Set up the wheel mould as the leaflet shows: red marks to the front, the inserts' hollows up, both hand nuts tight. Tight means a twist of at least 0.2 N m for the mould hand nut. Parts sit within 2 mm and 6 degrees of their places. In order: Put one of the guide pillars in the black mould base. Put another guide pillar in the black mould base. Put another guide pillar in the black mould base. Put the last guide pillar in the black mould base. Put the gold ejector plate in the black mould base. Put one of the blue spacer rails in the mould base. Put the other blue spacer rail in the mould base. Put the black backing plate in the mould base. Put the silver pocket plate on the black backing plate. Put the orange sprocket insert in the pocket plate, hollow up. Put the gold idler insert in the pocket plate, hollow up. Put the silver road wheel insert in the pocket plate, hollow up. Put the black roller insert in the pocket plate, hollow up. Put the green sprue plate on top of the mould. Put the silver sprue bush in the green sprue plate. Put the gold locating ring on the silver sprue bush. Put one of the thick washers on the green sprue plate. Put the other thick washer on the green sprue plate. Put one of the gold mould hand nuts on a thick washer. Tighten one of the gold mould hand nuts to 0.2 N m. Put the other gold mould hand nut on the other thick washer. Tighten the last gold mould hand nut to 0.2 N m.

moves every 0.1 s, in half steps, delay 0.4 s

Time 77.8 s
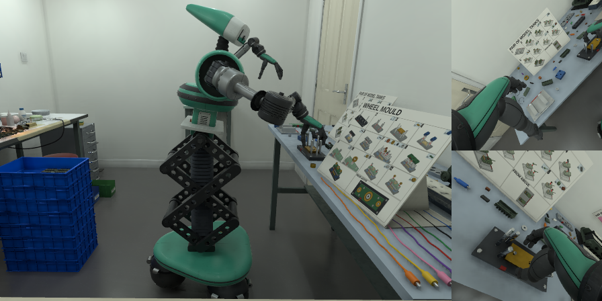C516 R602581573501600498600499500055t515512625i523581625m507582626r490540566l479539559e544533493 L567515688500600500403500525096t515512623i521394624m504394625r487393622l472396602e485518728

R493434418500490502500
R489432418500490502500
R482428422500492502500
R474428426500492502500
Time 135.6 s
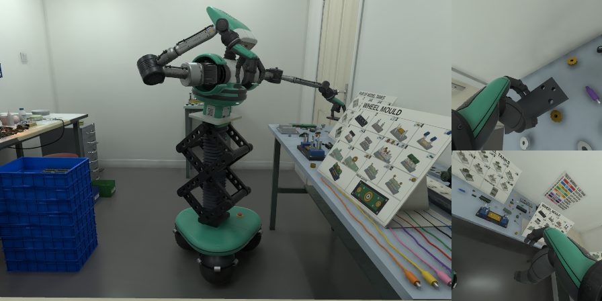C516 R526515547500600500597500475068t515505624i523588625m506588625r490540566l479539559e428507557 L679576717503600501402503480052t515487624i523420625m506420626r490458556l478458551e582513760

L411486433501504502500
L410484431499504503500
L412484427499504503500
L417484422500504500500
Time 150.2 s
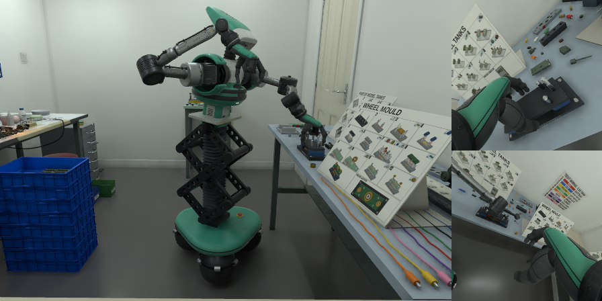C516 R526515547500600500597500475068t515505624i523588625m506588625r490540566l479539559e428507557 L601583572504600503400504498069t515495625i524411625m506411625r490459566l479461559e586525654

L507452508
L517448514
L539450529e531472531
L554454545500498500500e541472546
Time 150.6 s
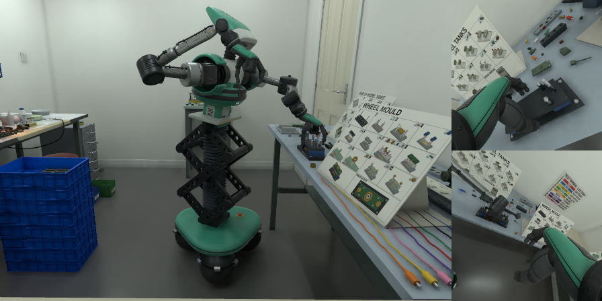C516 R526515547500600500597500475068t515505624i523588625m506588625r490540566l479539559e428507557 L601580572504600503400504498070t515496625i524411625m506411625r490459566l478461560e587523654

L566458555e543476554
L569460556498498501500e539480554
L569460556498498501500
L566460555498498501500
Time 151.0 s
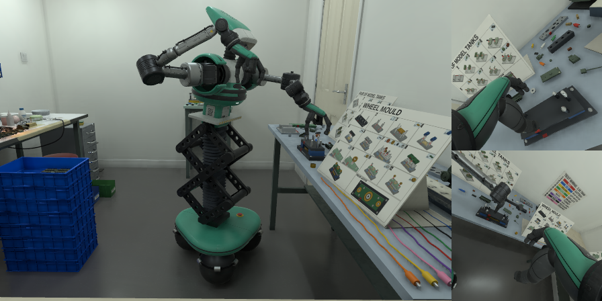C516 R526515547500600500597500475068t515505624i523588625m506588625r490540566l479539559e428507557 L609569577504600503400504497070t515496625i524411625m506411625r490459566l478461560e593518661

L559466550
L552470540500498500500
L540476531
L526484522500498500500
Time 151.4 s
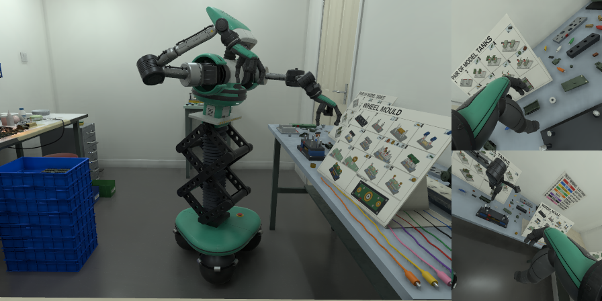C516 R526515547500600500597500475068t515505624i523588625m506588625r490540566l479539559e428507557 L624561589504600501400504496070t515496625i524411625m506411625r490459566l478461560e601514673

L513492511
L505496504
hold
hold
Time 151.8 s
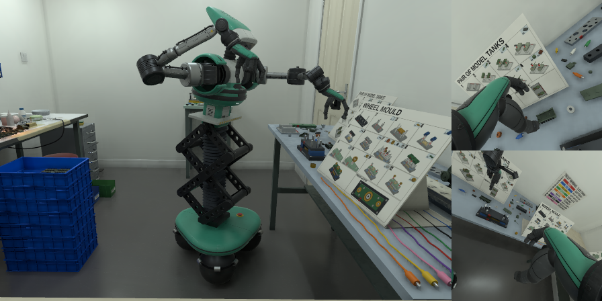C516 R526515547500600500597500475068t515505624i523588625m506588625r490540566l479539559e428507557 L633556596504600501400504495070t515496625i524411625m506411625r490459566l478461560e604512680

hold
B502498499
B507494499
B512489500
B516485500
B520481500
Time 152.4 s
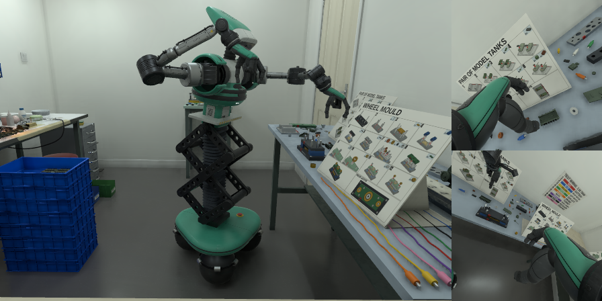C516 R526515547500600500597500475068t515505624i523588625m506588625r490540566l479539559e428507557 L633555597504600501400504495070t515496625i524411625m506411625r490459566l478461560e604512680

B524478500
B528474500
B532471500
B535468501
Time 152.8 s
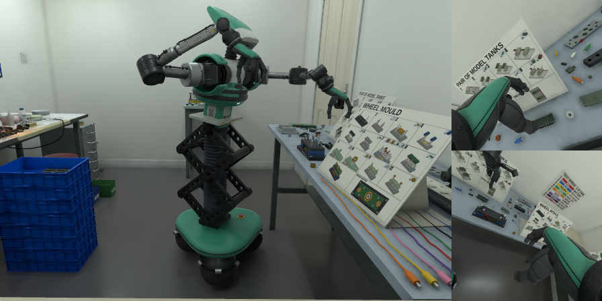C516 R528515539500600500597500475068t515505624i523588625m506588625r490540566l479539559e431507548 L636555589504600501400504495070t515496625i524411625m506411625r490459566l478461560e607512671

B537465500
B539463500
B541462500
B542461500
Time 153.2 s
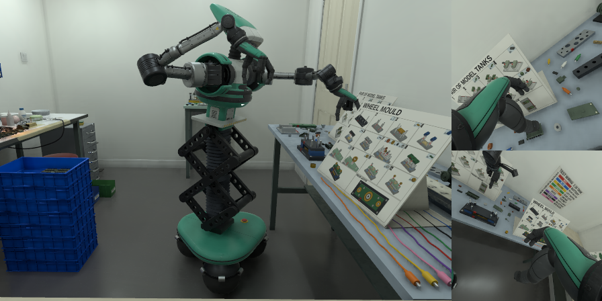C516 R533515523500600500597500475068t515505624i523588625m506588625r490540566l479539559e436507531 L641555573504600501400504495070t515496625i524411625m506411625r490459566l478461560e612512654

B543461500
B543461500
B542461500
B541462500
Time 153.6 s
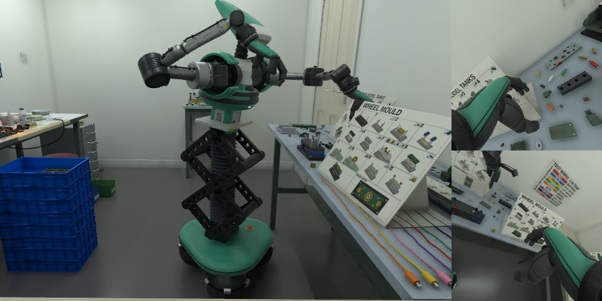C516 R540515501500600500597500475068t515505624i523588625m506588625r490540566l479539559e443507508 L648555550504600501400504495070t515496625i524411625m506411625r490459566l478461560e619512631

B539464500
B537466500
B535468501
B532471501
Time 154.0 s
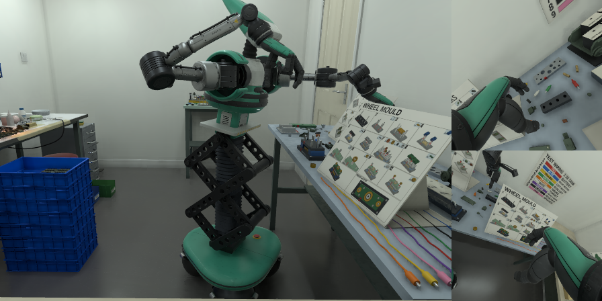C516 R548515477500600500597500475068t515505624i523588625m506588625r490540566l479539559e451507484 L656556526504600501400504495070t515496625i524411625m506411625r490459566l478461560e627512607

B528474500
B523478500
B519482500
L497496504500500500500 B515486500
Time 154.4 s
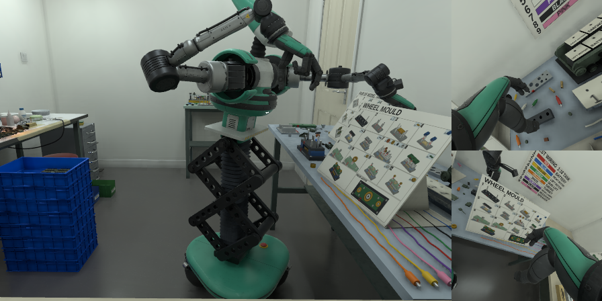C516 R555515456500600500597500475068t515505624i523588625m506588625r490540566l479539559e458507464 L663555506504600501400504494070t515496625i524411625m506411625r490459566l478461560e634512588

B511490500
B506495500
hold
L498498505
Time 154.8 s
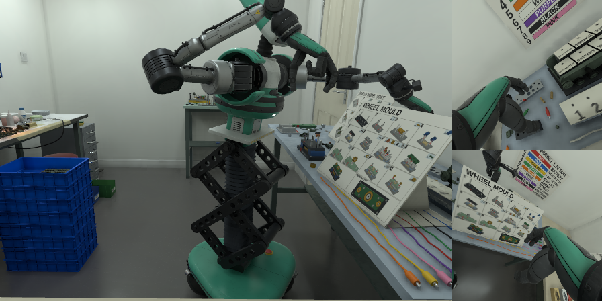C516 R559515444500600500597500475068t515505624i523588625m506588625r490540566l479539559e461507453 L666555493504600501400504495070t515496625i524411625m506411625r490459566l478461560e637512576

hold
hold
hold
hold
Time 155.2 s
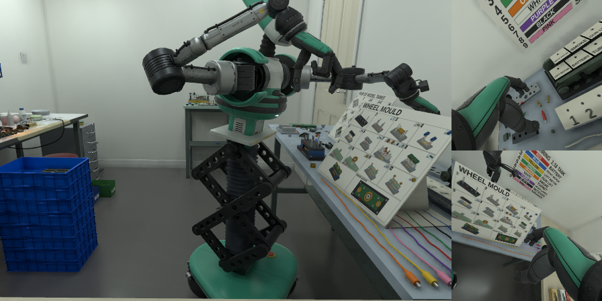C516 R560515441500600500597500475068t515505624i523588625m506588625r490540566l479539559e462507451 L667555491503600502400504494070t515496625i524411625m506411625r490459566l478461560e638512574

hold
hold
L513510511
L528522521
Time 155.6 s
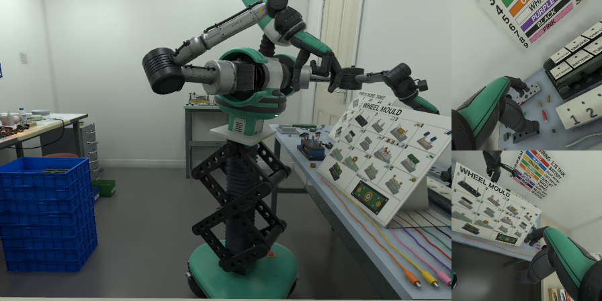C516 R560515441500600500597500475068t515505624i523588625m506588625r490540566l479539559e462507451 L667555491504600502400504495070t515496625i524411625m506411625r490459566l478461560e638512575

L542534532500498500500
L554542541
L563550548498498501500
L567554552498498501500
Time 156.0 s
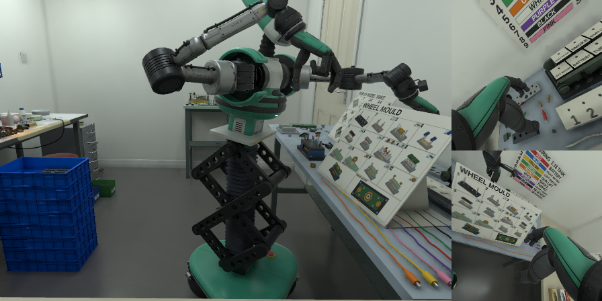C516 R560515441500600500597500475068t515505624i523588625m506588625r490540566l479539559e462507451 L669557493504600502400504494070t515496625i524411625m506411625r490459566l478461560e638513577

L568556554e505518538
L565556553497496499500e505514534
L560548547
L552542542
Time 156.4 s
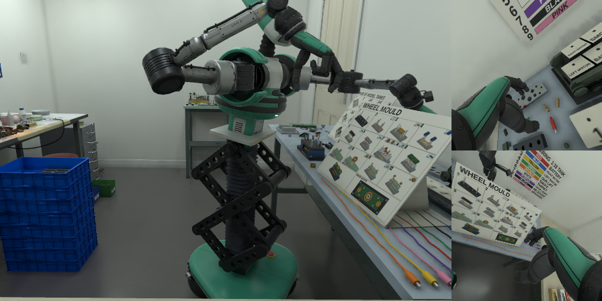C516 R560515441500600500597500475068t515505624i523588625m506588625r490540566l479539559e462507451 L681567501503600501400503493070t515496625i524411625m506411625r490459566l478461560e640518585

L540530531
L528522521500498500500
L515510510
hold
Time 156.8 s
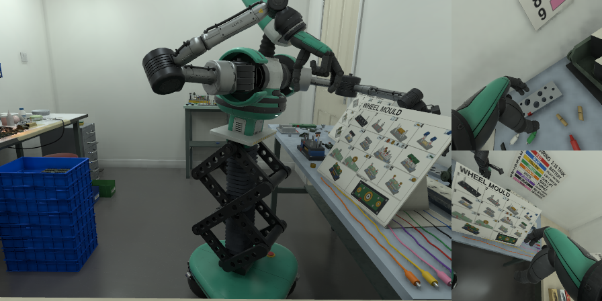C516 R560515441500600500597500475068t515505624i523588625m506588625r490540566l479539559e462507451 L695578512503600500400503491070t515496625i524411625m506411625r490459566l478461560e641522591

L500500500
hold
hold
hold
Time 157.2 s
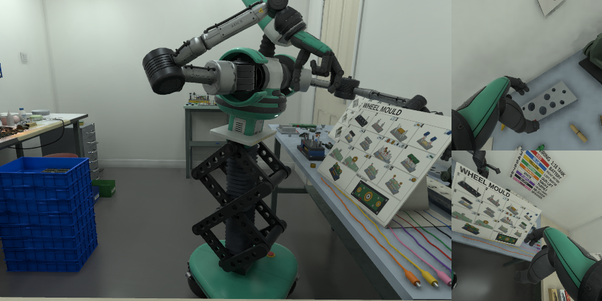C516 R560515441500600500597500475068t515505624i523588625m506588625r490540566l479539559e462507451 L700582515502600500400502490070t515496625i524411625m506411625r490459566l478461560e641523591

hold
L499516489
L500534479
L502542483
L502540492
L500532500
L500522500
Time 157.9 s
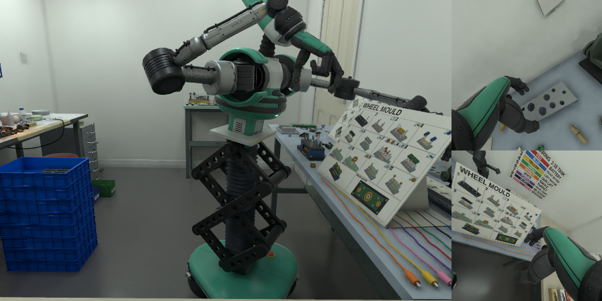C516 R560515441500600500597500475068t515505624i523588625m506588625r490540566l479539559e462507451 L700585514502600500400502490070t515496625i524411625m506411625r490459566l478461560e640525588

hold
hold
hold
Lt501498500i500504500m500503500
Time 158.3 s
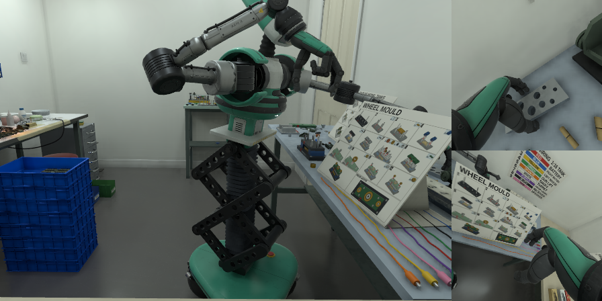C516 R560515441500600500597500475068t515505624i523588625m506588625r490540566l479539559e462507451 L700593512502600500400502490070t515496625i524411625m506411625r490459566l478461560e639528586

Lt501496500i500506500m500505500
hold
Lt501495500i500506500m500505500
Li500505500m500505500
Lt500495500i500505500m500505500
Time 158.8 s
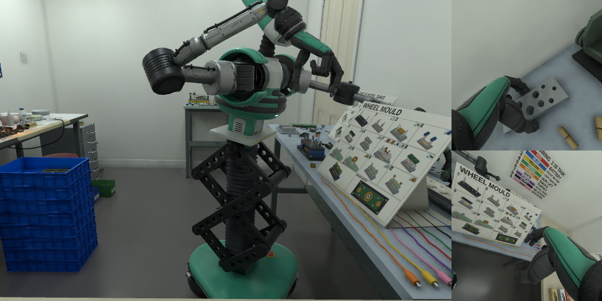C516 R560515441500600500597500475068t515505624i523588625m506588625r490540566l479539559e462507451 L700593512502600500400502490069t514496624i524413625m506412625r490459566l478461560e639528586

Lt500495500i499500500m501500500
Lt500495500m500499500
Lt500494500i500499500
hold
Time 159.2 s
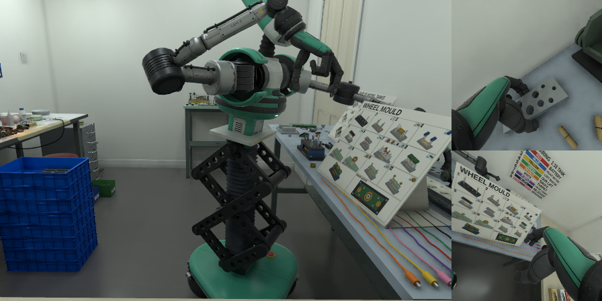C516 R560515441500600500597500475068t515505624i523588625m506588625r490540566l479539559e462507451 L700593512502600500400502490061t515493624i524418625m506418626r490459566l478461560e639528586

Lt500494500
L500504500
Lt500495500
hold
Lt501495500
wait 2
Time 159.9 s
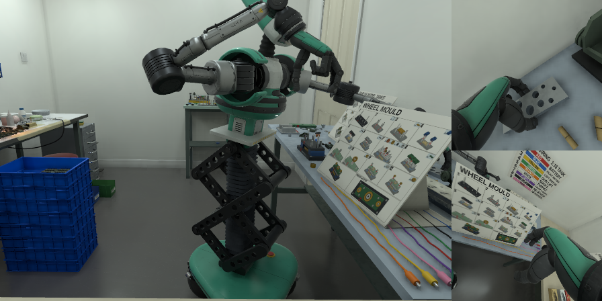C516 R560515441500600500597500475068t515505624i523588625m506588625r490540566l479539559e462507451 L700593512502600500400502490056t514488624i524417625m506417625r490459566l479461560e639528586

Lt501494500i499503500m500503499
Lt502479497i499510499m500510498r500500497l501499498
Lt503466492i499517498m500517496
Lt503462490i499519497m500518495r500500497l501500497
Lt503462489i499520497m500519495r500500497l501500497
Li498520497r500500497
Lr500500497l500500498
Lm499519495r500500497l500500498
L501500502
L501490502r500499497l500499498
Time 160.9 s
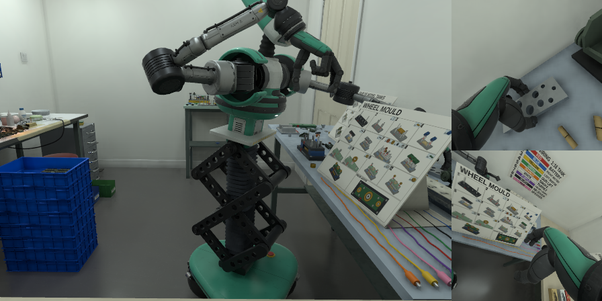C516 R560515441500600500597500475068t515505624i523588625m506588625r490540566l479539559e462507451 L700593512502600500400502490052t515486624i524419625m506419625r490459562l479461556e639528586

L501476502
L496462502499502498500e506478511
L488448500499504498500r500499498l500499499
L466438500499510498500
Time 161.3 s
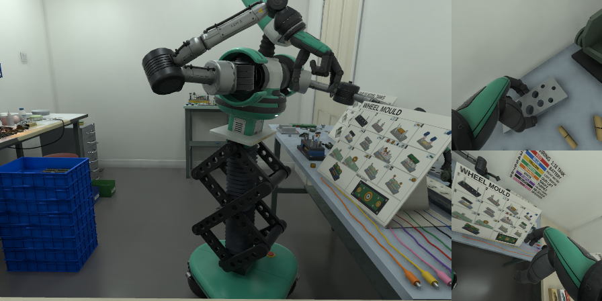C516 R560515441500600500597500475068t515505624i523588625m506588625r490540566l479539559e462507451 L700593512502600500400502490052t515485624i524419625m506419625r490460559l479461554e639528586

L446436502500516500500
L433436502500520500500
L424436503500522500500
L418436504500524500500e503472548
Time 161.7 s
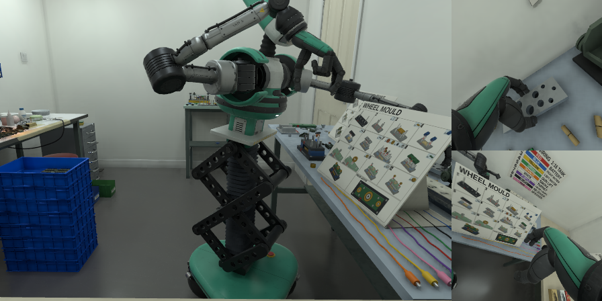C516 R560515441500600500597500475068t515505624i523588625m506588625r490540566l479539559e462507451 L699586512502600500400502493052t515485624i524419625m506419625r490458557l478459552e640524590

L416436505501526502500e502472542
L415434503501526502500e500474534
L418436504501524502500e498476530
L427442503501522502500e498478522
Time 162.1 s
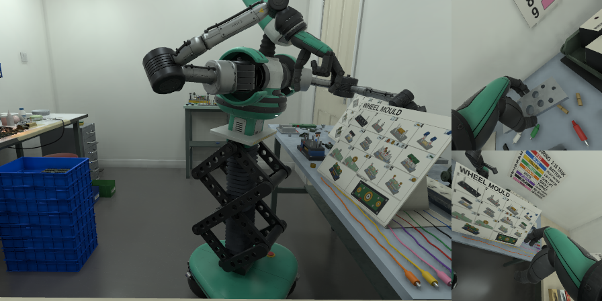C516 R560515441500600500597500475068t515505624i523588625m506588625r490540566l479539559e462507451 L684574513503600499400503508052t514486624i523419625m506419625r490458556l478459552e641519601

L437450502501518502500e499482519
L451460502501514502500e500486512
L466470500500510500500e499490507
L482482501e500494504
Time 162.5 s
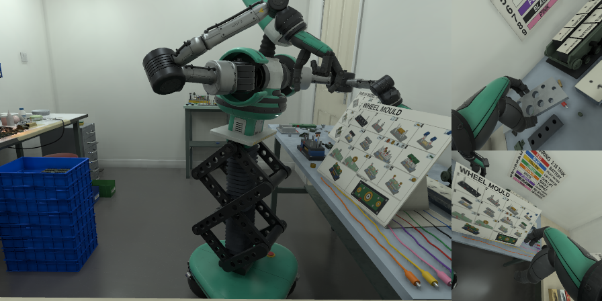C516 R560515441500600500597500475068t515505624i523588625m506588625r490540566l479539559e462507451 L666562515503600499403503526052t514486624i523419625m506419625r490458556l478459552e641515608

Le500496500
L498492501
hold
hold
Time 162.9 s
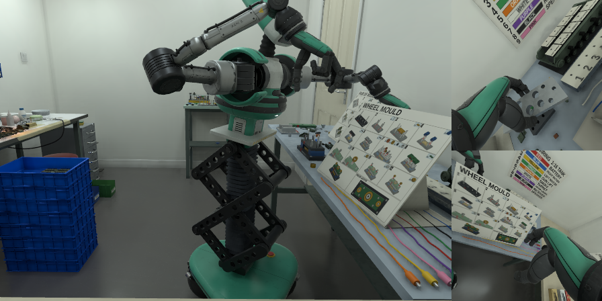C516 R560515441500600500597500475068t515505624i523588625m506588625r490540566l479539559e462507451 L657556515502600499406503535052t514486624i523419625m506419625r490458556l478459552e641513610

L498494501500502500500
B497499505
B489495519
B480489537
B473486549
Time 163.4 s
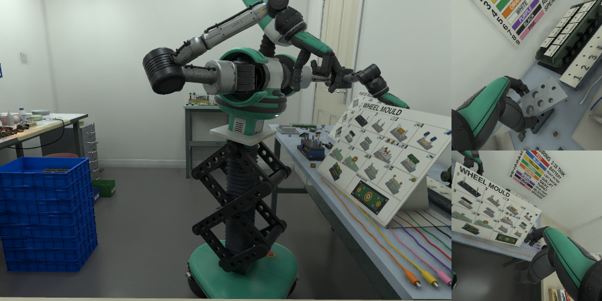C516 R560515441500600500597500475068t515505624i523588625m506588625r490540566l479539559e462507451 L657556515502600499406502535052t514486624i523419625m506419625r490458556l478459552e641513610

B472486550
B477489541
B487493524
B492497514
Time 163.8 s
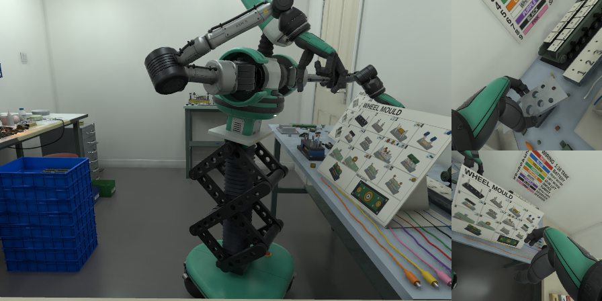C516 R563515444500600500599500483068t515505624i523588625m506588625r490540566l479539559e464507445 L654556525502600499404502528052t514486624i523419625m506419625r490458556l478459552e627513621

B487496522
B477493538
B471491549
B471491549
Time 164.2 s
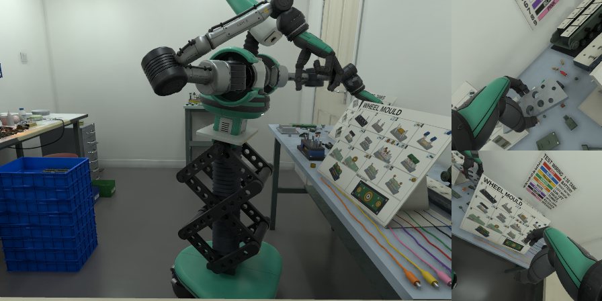C516 R563515448500600500600500493068t515505624i523588625m506588625r490540566l479539559e466507441 L646555538503600499402503518052t514486624i523419625m506419625r490458556l478459552e613513629

B476493539
B487496522
B492498514
B486499524
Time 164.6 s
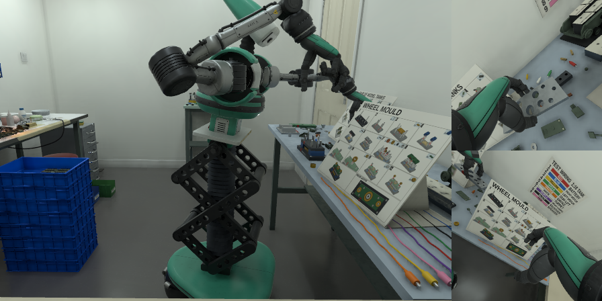C516 R566515456500600500600500505068t515505624i523588625m506588625r490540566l479539559e470507435 L637555555502600500400502507052t514486624i523419625m506419625r490458556l478459552e591513642

B476498540
B469496549
B469496548
B476498537
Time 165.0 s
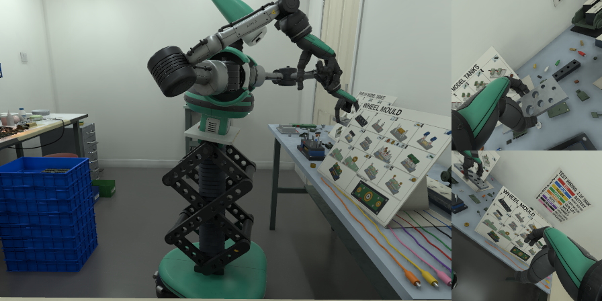C516 R568516459500600500599500512068t515505624i523588625m506588625r490540566l479539559e472507433 L632556563502600500400502499052t514486624i523419625m506419625r490458556l478459552e579513647

B488499520
hold
Lt502462489r499499499l500499499
hold
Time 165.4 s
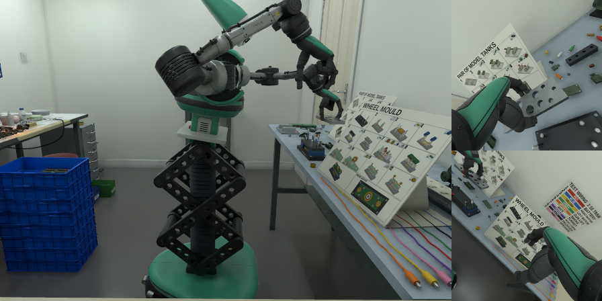C516 R566514471501600500597499525068t515505624i523588625m506588625r490540566l479539559e477507431 L615555582503600500401503486052t514486624i523419625m506419625r490458556l478459552e554513658

hold
hold
hold
hold
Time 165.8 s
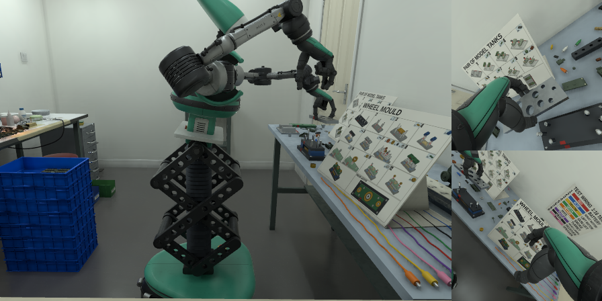C516 R569516472500600500596500528068t515505624i523588625m506588625r490540566l479539559e478507431 L615556585502600500401502484052t514486624i523419625m506419625r490457556l478458551e553513658

hold
hold
L484496494500504500500
L470500483500510500500
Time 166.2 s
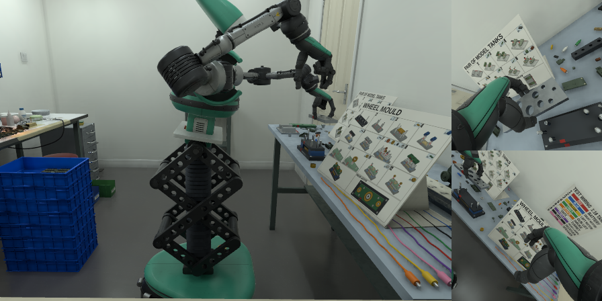C516 R567515472500600500596500527068t515505624i523588625m506588625r490540566l479539559e477507431 L614556585502600500401502484052t513486624i523419625m506419625r490457555l478458551e552513658

L457506475500514500500
L451510473500516500500
L453518475500514500500
L461524479500512500500
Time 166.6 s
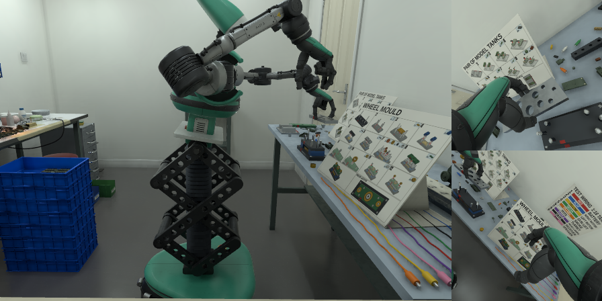C516 R567515472500600500596500527068t515505624i523588625m506588625r490540566l479539559e477507431 L612556584502600500401502486052t513486624i523419625m506419625r490457555l478458551e552513659

L476526487500508500500
L492522496
L498510500
hold
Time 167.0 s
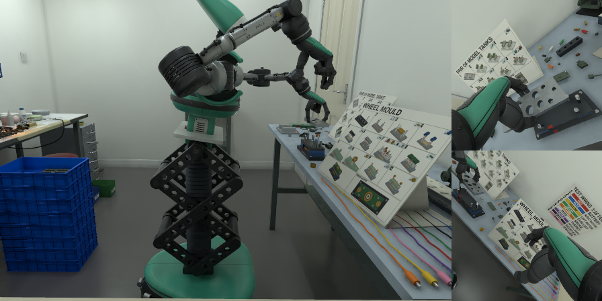C516 R567515472500600500596500527068t515505624i523588625m506588625r490540566l479539559e477507431 L603561578502600500400502496052t513486624i523419625m506419625r490457555l478458551e551516660

hold
Lt504462489i499520496
L500494500
hold
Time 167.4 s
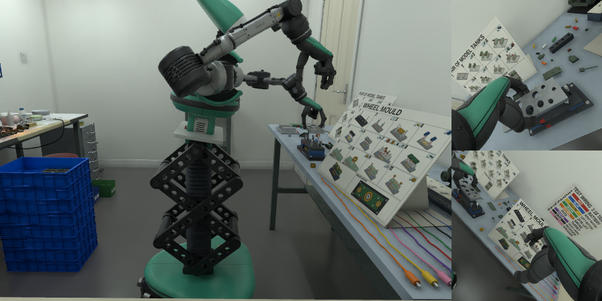C516 R568515472500600500596500527068t515505624i523588625m506588625r490540566l479539559e478507431 L601565577502600500400502499052t513486624i523419625m506419625r490457555l478458551e551518660

hold
hold
hold
hold
L496492500
